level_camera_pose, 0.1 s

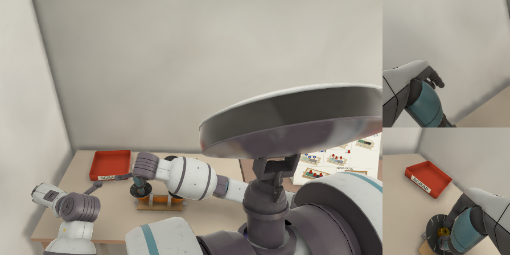R -177 883 821, 1 100 0, -23 0 97, 9, tips 21 37 154, 23 79 155, 9 54 93. L -461 789 647, -35 86 36, 87 44 -22, 72, tips 21 5 153, 22 -121 154, 8 -54 93. Base. Camera 980, 2 57 82, 100 -4 0
R456721455501600500477500597009t500500500i500500500m500500500 L385697412465586536587544478072t500500500i500500500m500500500 B500500500

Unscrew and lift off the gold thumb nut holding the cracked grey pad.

R456721455500600500460500592008t500501500i500497500
